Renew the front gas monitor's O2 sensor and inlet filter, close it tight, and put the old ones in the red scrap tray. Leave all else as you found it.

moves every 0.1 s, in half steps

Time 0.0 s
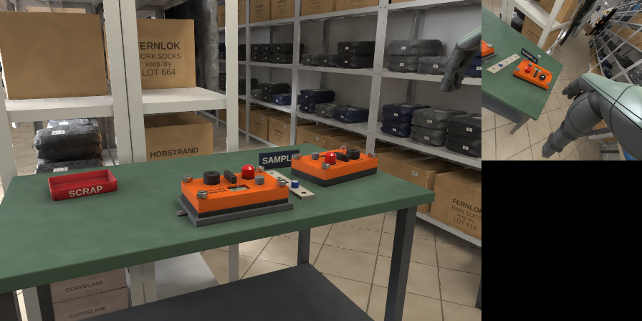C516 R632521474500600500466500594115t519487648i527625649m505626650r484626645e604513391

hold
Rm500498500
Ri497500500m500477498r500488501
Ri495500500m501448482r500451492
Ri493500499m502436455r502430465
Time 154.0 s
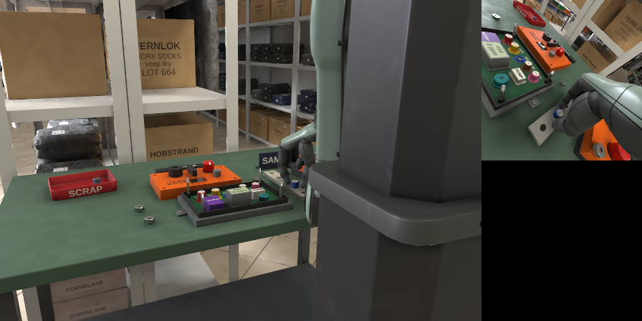C516 R536584493500600500426500568015t519532649i520581650m508552589r487549579e540560401

R500500500t500502500i500497500
Rt500506500i500494500
Ri500494500
Rt500505500i501493500
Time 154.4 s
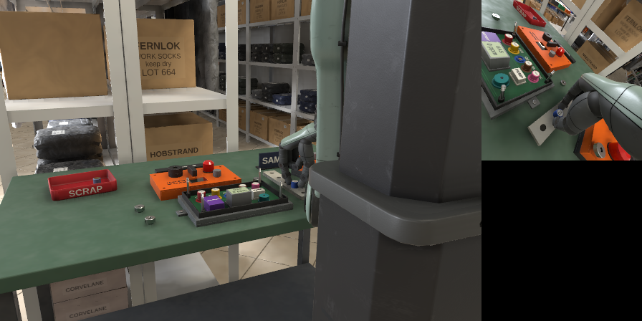C516 R536584493500600500426500568007t520537649i521575651m508552589r487549579e540560401

Rt500505500i501493500
Rt500504499i501495499
Rt501512496i502488496m500500497r500500498
Rt502521493i503480492m500500496r500500496
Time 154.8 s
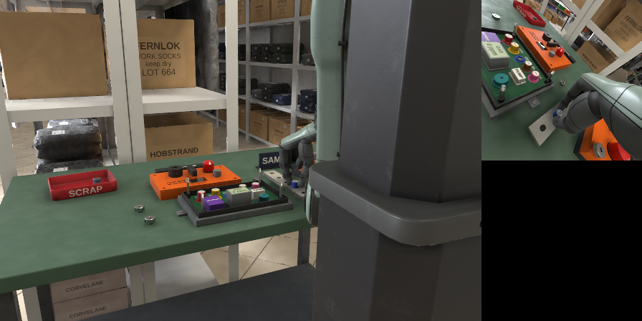C516 R536584493500600500426500568004t520539649i521572650m508552588r487549578e540560401

Rt502523492i503478491
Rt502524492i504477491m500500496r500500497
Rm500500496r500500497
Rm500500496r500500497
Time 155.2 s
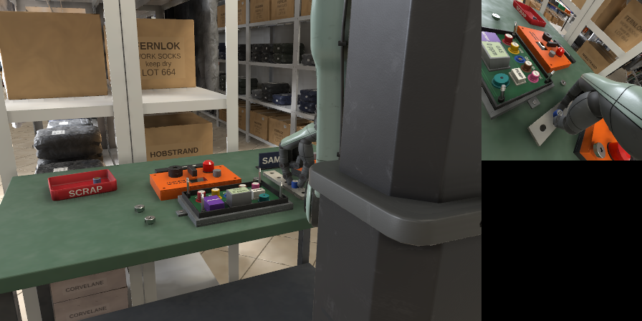C516 R536584493500600500426500568004t519539649i521572650m508553583r487549574e540560401

Rm500500496r500501497
Rm500500496r500501497
R500496500
R500490500t503524492m500500497r500501497
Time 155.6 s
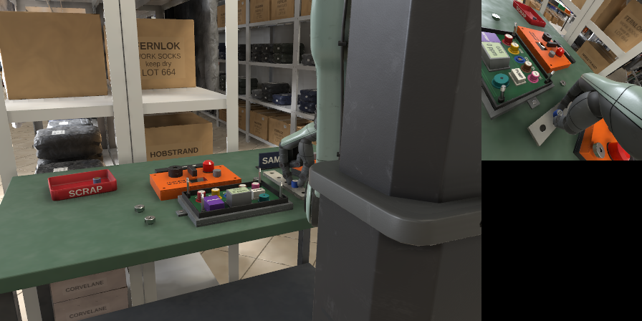C516 R536583493500600500426500568004t519539649i521572650m508553579r487550570e540560401

R500484500
R496476499m500501498r500501498
R476460491500494500500
R452446481500488500500
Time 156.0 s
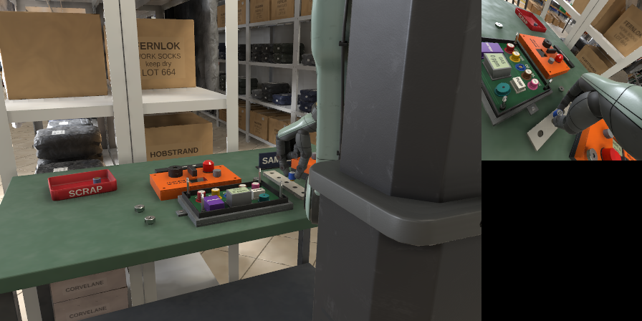C516 R533576492500600500424500565004t520539649i521572650m508554576r487551568e540559402

R439446476500486500500
R434456476498484499500
R428474474498482499500
R421492471499480502500
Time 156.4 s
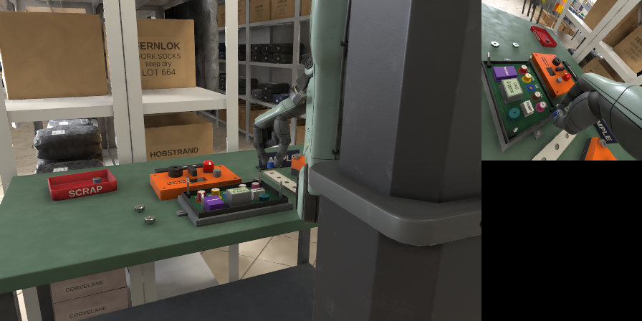C516 R517568486501600500416501555004t520539649i521572650m508554576r487551568e536559404

R418504468499480502500
R420508469499480502500
R429510472499482502500
R438512478499484502500
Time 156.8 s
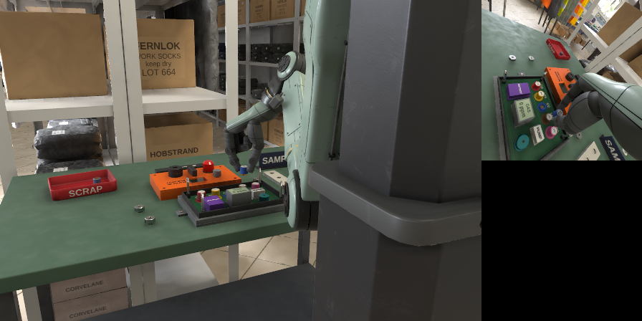C516 R500570479501600500409501542004t520539649i521572650m508554576r487551568e531560400

R451516483499488502500
R466518487499492502500
R483512493
hold
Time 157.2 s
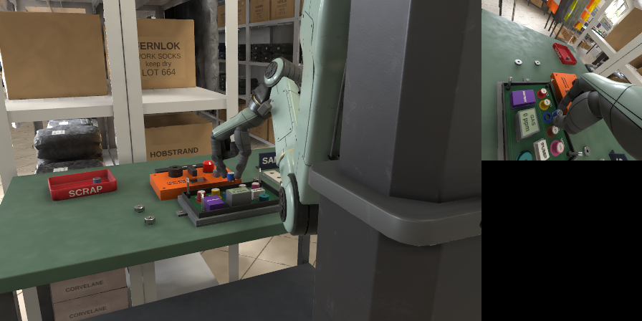C516 R494573477500600500407500537004t520539649i521572650m508554576r487551568e530561398

hold
hold
hold
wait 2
R496522494
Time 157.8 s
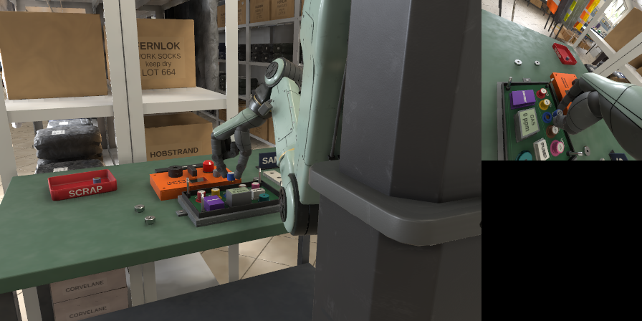C516 R494573477500600500407500538004t520539649i521572650m508554576r487551568e530561398

R492540488
R494536489t504524492i503478492m500500499r500501499
R497522497
R500516500
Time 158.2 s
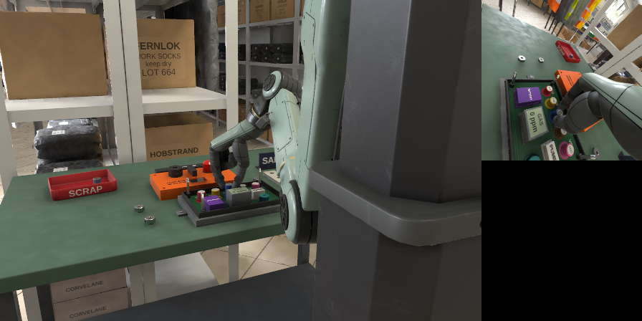C516 R493580475500600500407500538004t520540649i521572650m508554576r487552567e530562393

R502514501
hold
hold
hold
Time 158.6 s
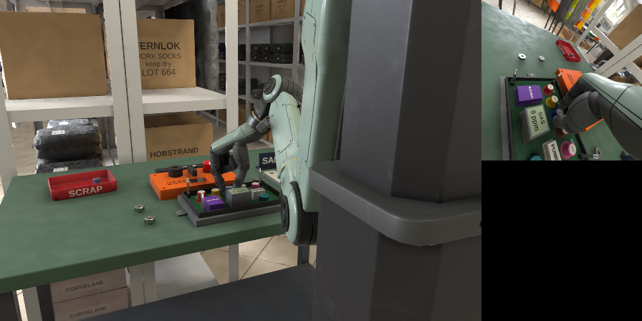C516 R493581475500600500407500538004t520540649i521572650m508554576r487552567e530562392

Rt502518494i503483494
Rt501506498i501494498
Rt500499500i500501500
hold
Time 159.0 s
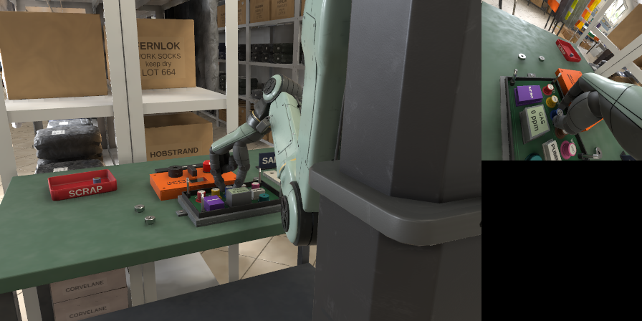C516 R493581475500600500407500538006t520538649i521574651m508554576r487552567e530562392

Rt500499500
Ri500501500
Rt500497500i499503500
Rt500494500i499507500m500499503r500498503
Rm500499505r500497507
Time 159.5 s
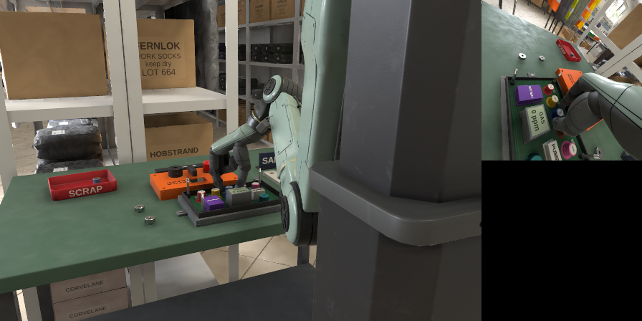C516 R493582475500600500407500538013t520534649i520579651m508553577r487551569e530562392

Rt500497500i500503500m500497507r500497508
Rm500500508r500499507
Rt499501500i500499500r500500505
R500498500m500500504r500500504
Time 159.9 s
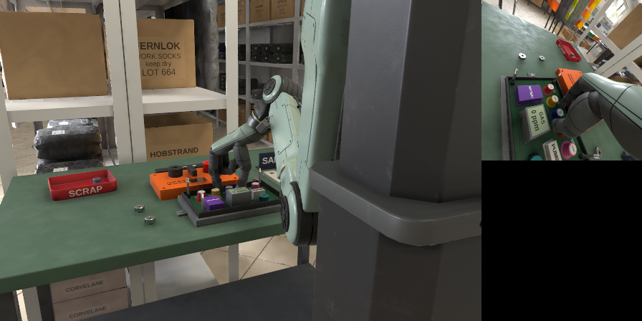C516 R493581475500600500407500538015t520532649i520581651m508552586r487549578e530562392

R500486500m500500503
R498472499i500499499m500500503
R495472502
R490480505m500501502
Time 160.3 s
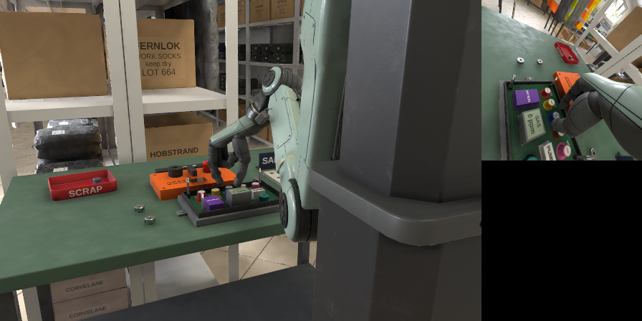C516 R492576476500600500407500538014t519533649i521580650m508552589r487548579e529562394

R477492508
R470502512
R480510507
R493514502
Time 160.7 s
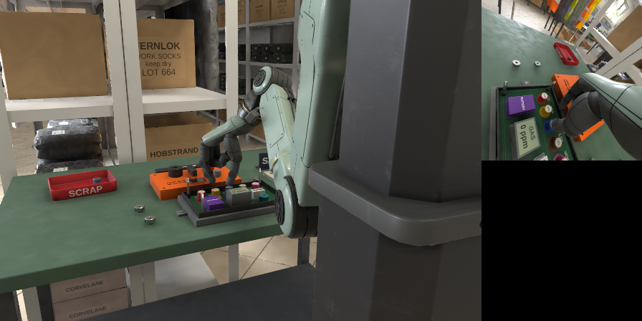C516 R488577477500600499407500538014t519533649i520580650m508553590r487548579e528561397

R498516499
R498520499
R497526501
R497532501
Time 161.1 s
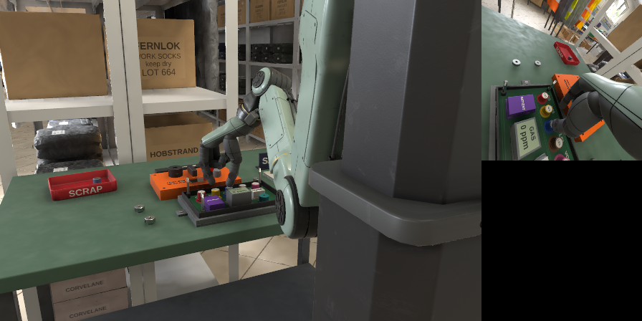C516 R487578477501600500407501538015t519532649i520580650m508553590r487548579e528561396

R499534502
hold
hold
hold
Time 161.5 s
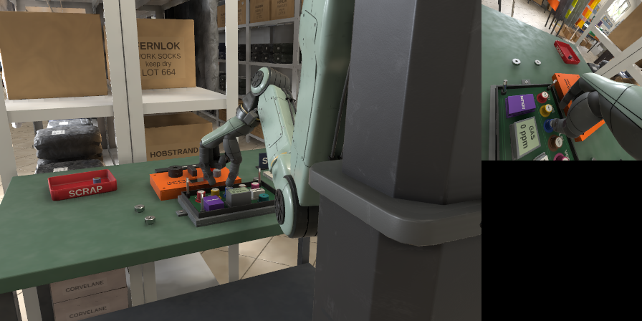C516 R487578478502600499407502538014t520533648i520580650m508553590r487548579e528561397

R498508499t500498501i500502500
R496488505t499494501i499504500
R485476526502508505500
R475474546503520503500
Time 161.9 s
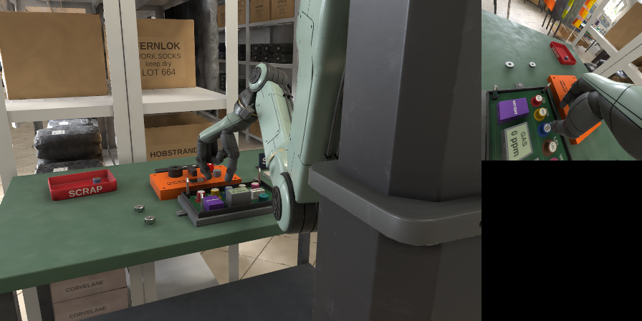C516 R485575482500600499409501542021t519528649i520583650m508553590r487548579e527560399

R466480566502526501500t500499499
R457486582502530501500
R453490587502534501500
R453492587502534501500
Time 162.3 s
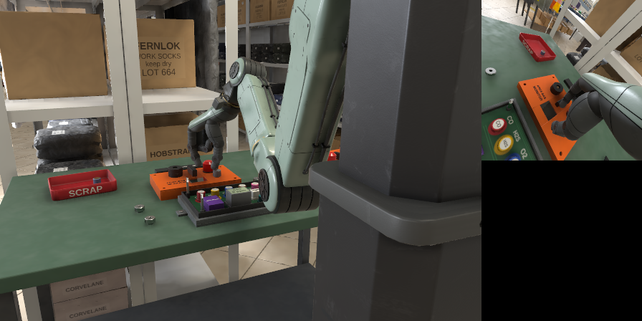C516 R476572499500600499422501562021t519528648i520584650m508553590r487548579e522556410

R453490587502534501500
R456492586502534501500
R456500586503534499500
R454508585503534499500
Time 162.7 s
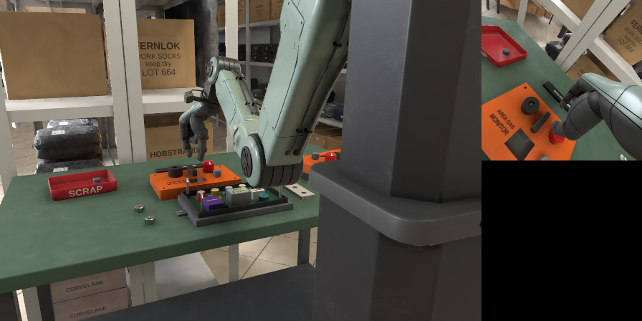C516 R465572519501600498440502580022t519527648i520584650m508553590r487548579e514549422

R455516581504530501500
R460520575504528501500
R467518562504526500500
R475514548504520500500
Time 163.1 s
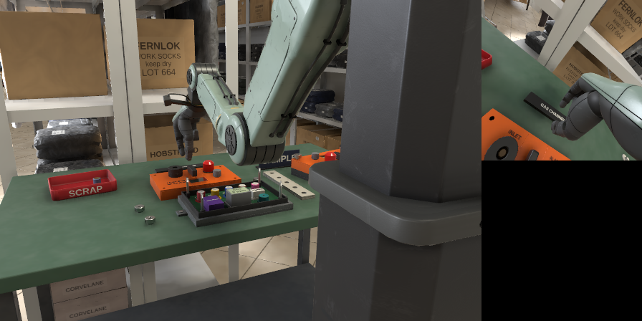C516 R457576534500600499458501591022t519527648i520584650m508553590r487548579e507541432

R485508526
R494500509502504501500
hold
R501500498
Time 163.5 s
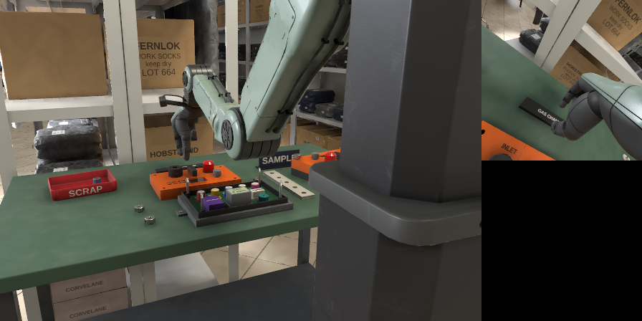C516 R456576536500600500461500592022t519527648i520584650m508553590r487548579e505539434

hold
hold
hold
R503520499500498500500
R503540499500496500500
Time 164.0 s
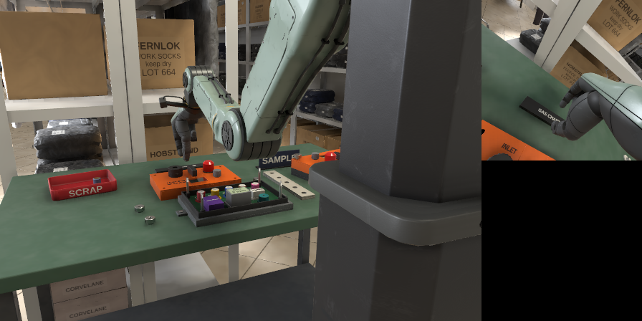C516 R456578536500600500460500592022t519527648i520584650m508553590r487548579e505539433

R500544500
R499534502
R500522500
R500510500
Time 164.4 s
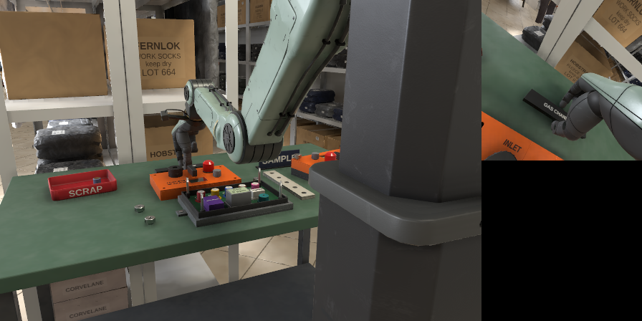C516 R456586536500600500459500591022t519527648i520584650m508553590r487548579e506540432

hold
hold
Rt500501500i500499500
Rt500504500i500496500
hold
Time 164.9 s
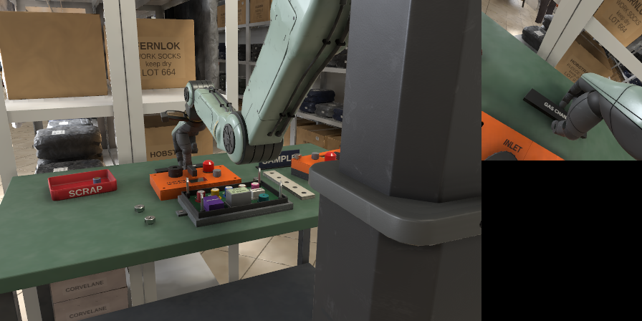C516 R456586536500600500459500591018t519530648i520582650m508553590r487548579e506540432

Ri500496500
Rt500503500i500496500
Ri500496500
Rt500503500i500499500
Ri501496499m500500499
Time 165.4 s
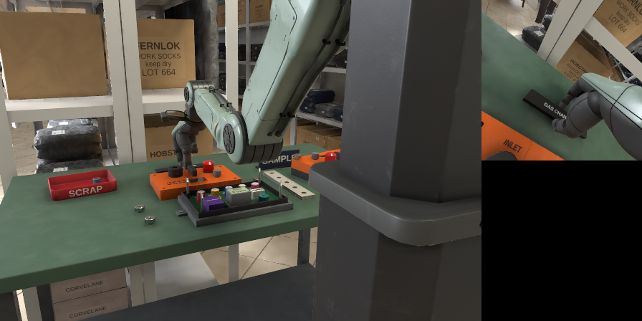C516 R456586536500600500459500591014t519532648i520579650m508553590r487548579e506540432

Rt501508498i502491497m500499496r500500497
Rt501512497i502486496r500500496
Rm500500496
Rt501513497m500500496r500500497
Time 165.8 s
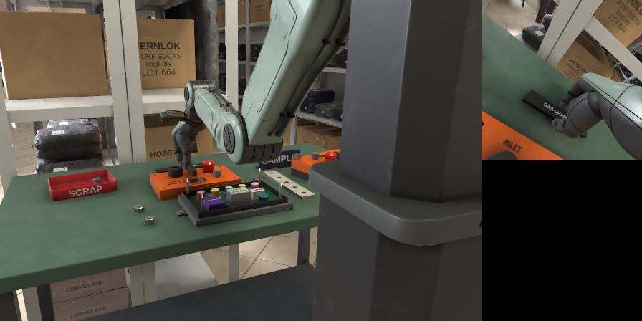C516 R456586536500600500459500591013t519533648i521577649m508552585r487548576e506540432

Rm500500496r500500497
Rm500500496r500500497
Rm500500496r500501497
Rm500500496r500501497
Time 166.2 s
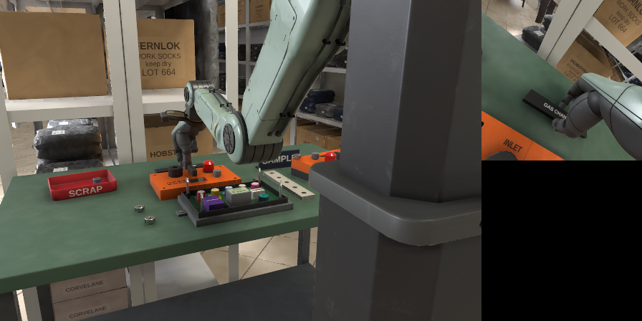C516 R456586536500600500459500591012t519533648i521577649m508552580r487549572e506540432

R500496500
R500490500t502513497m500501497r500501497
R500480500
R504470495
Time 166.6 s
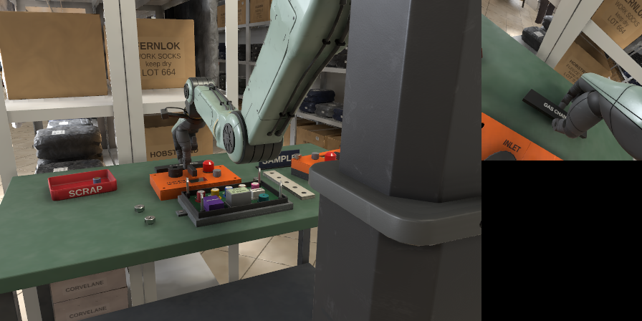C516 R456583536500600500459500591013t520533648i521577649m509553576r487550568e506540432

R516456476m500501499r500502499
R530446451
R537442437
R542448431
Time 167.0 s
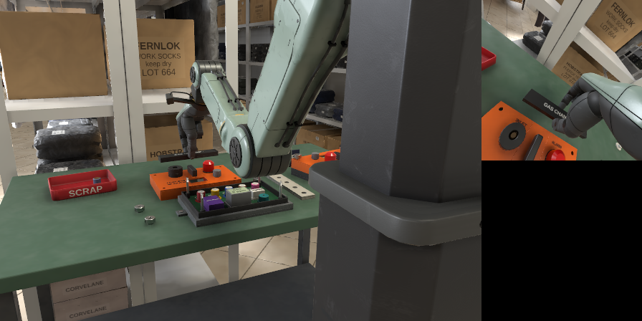C516 R463571525499600501459499591013t520533648i521577649m509554576r487552568e509545426

R547468424
R549488418
R550496416
R552496417
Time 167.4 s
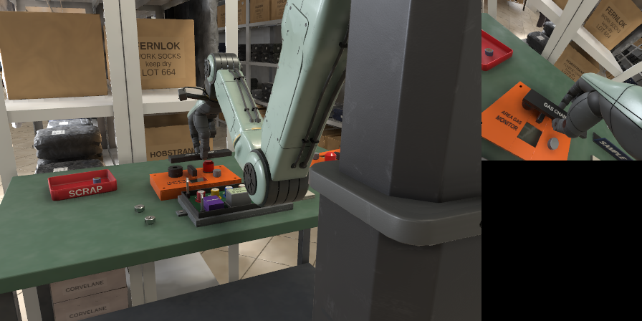C516 R474568507499600501459499591013t520533648i521577649m509554576r487552568e516554413

R552496415
R551498415498502499500
R551498415
R552498415
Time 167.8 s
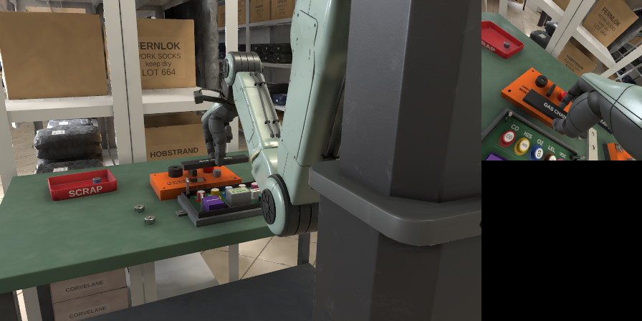C516 R485567488499600501460499592013t520533648i521577649m509554576r487552568e523560398

R548502420
R543510429
R528526457
R511540483
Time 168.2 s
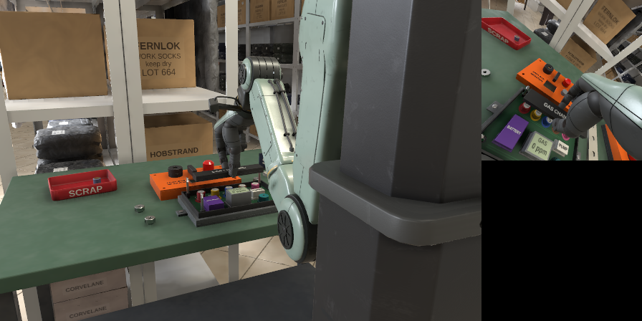C516 R493571476499600501460499592013t520533648i521577649m509554576r487552568e528563383

R501530496
hold
hold
hold
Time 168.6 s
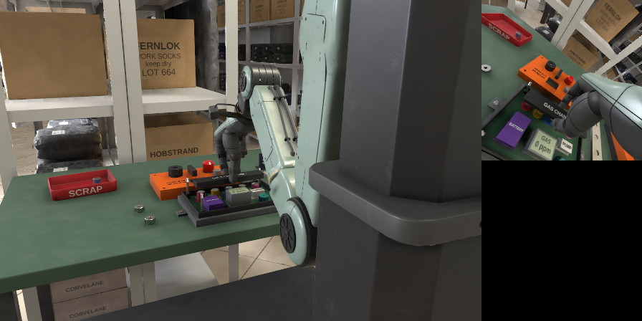C516 R493573476500600500460500592013t520533648i521577649m509554576r487552568e529564381

hold
R500500500
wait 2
R499512497501502498500
R499524497
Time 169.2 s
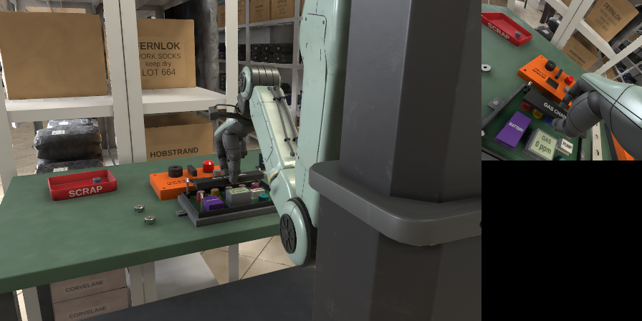C516 R493574476500600500461500592013t520533648i521577649m509554576r487552568e529564380

R499526497
R498520499
R500512500
hold
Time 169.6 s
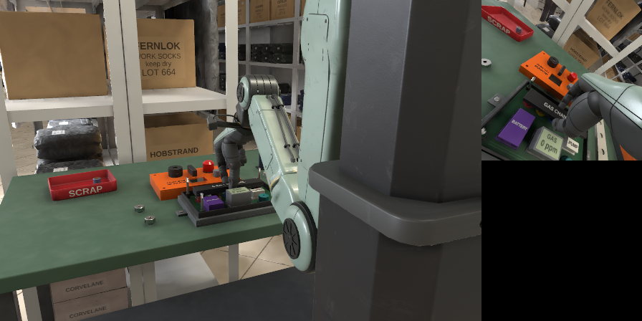C516 R493579475501600500461500592013t520533648i521577649m509554576r487552568e530564378

hold
Rt501510498i501491498
Rt500503499i500497499
Rt500499500i500501500
hold
Rt500499500i500501500
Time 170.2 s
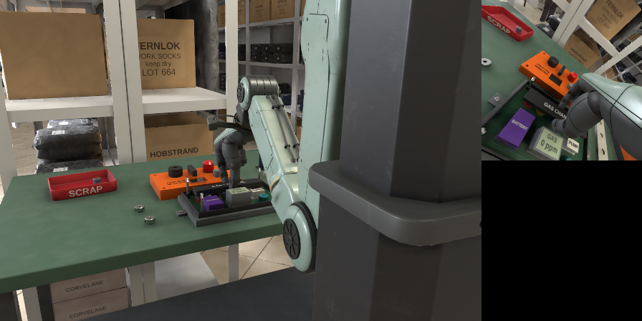C516 R493579475501600500461500592016t519531648i521579650m509554576r487552568e530564378

Rt500499500
Ri500501500
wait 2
R499476502t500497500i499503500
R496456505t500493500i499507500m500499506r500498505
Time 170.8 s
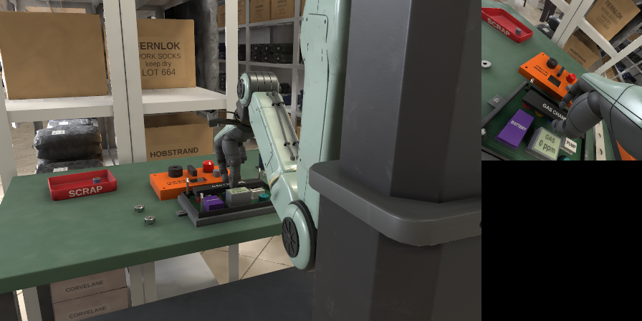C516 R493575476501600501461500592019t519529648i520581650m509554576r487552568e529564379

R477462525t500490500i499511500m500499507r500499506
R459476550t500488500i499512500m500500507r500499506
R449486564t500489500i500512500m499500507r500499506
R446492567m499499506r500498505
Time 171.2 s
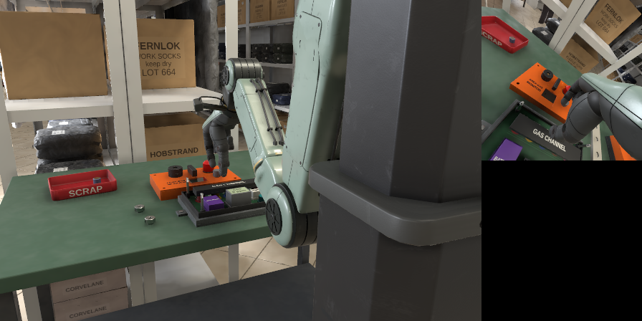C516 R484571487501600500461500592040t519516648i519596650m508553586r487550576e524562392

R446492567m500499505r500498504
R447492565
R450492562m500500501r500500501
R455494555r500500501
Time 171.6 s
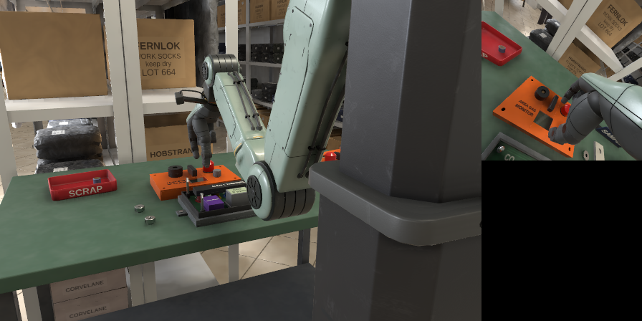C516 R472569501501600500461501592043t519513648i519598650m508552589r487548579e517557406

R460494549501500503500
R467496541
R482496523
R495498507
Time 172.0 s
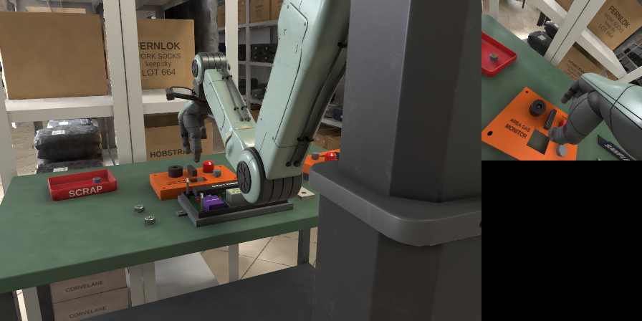C516 R466568508500600500461501592043t519513648i519598650m508552589r487548580e513553414

hold
hold
hold
hold
hold
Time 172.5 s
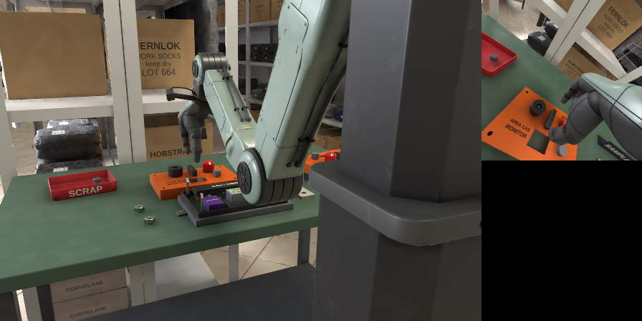C516 R466568508500600500461500592043t519513648i519598650m508552589r487548580e513553413

R501524498
R501544498500498500500
R500544500
R500534500500500500500
